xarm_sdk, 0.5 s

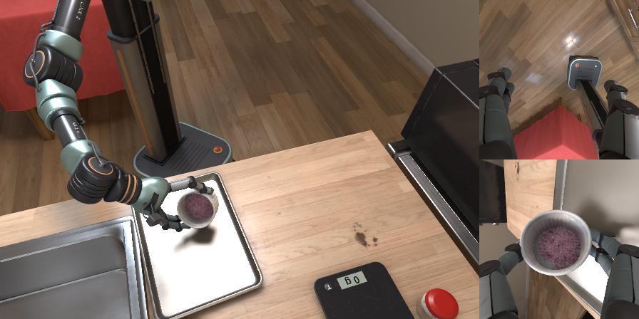R 545 -573 79, 58 47 -67, -32 -62 -71, 80, tips 0 -53 146, 12 45 147, -12 44 147. L 411 361 302, 0 0 -100, 0 -100 0, 126, tips 0 75 145, 12 -74 147, -12 -74 147. Camera 836 -880 763, -30 55 -78, 88 48 -1
right.set_servo_cartesian([545.5, -573.1, 79.2, -133.1, -12.2, -39.6])
right.set_gripper_position(541)
right.move_thumb(0.0, -53.0, 145.6)
right.move_index(11.5, 44.9, 146.5)
right.move_middle(-11.5, 43.7, 146.6)
left.set_servo_cartesian([411.3, 360.5, 302.2, -179.9, 0.1, 0.0])
left.set_gripper_position(850)
left.move_thumb(0.0, 75.2, 145.4)
left.move_index(11.5, -74.1, 146.5)
left.move_middle(-11.5, -74.1, 146.5)

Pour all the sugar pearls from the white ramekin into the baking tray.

right.set_servo_cartesian([556.8, -575.9, 71.6, -129.7, 2.8, -56.4])
right.set_gripper_position(440)
right.move_thumb(0.0, -30.4, 144.7)
right.move_index(11.5, 25.6, 144.6)
right.move_middle(-11.5, 25.3, 144.5)
left.set_servo_cartesian([411.0, 360.6, 302.1, -180.0, 0.1, 0.0])
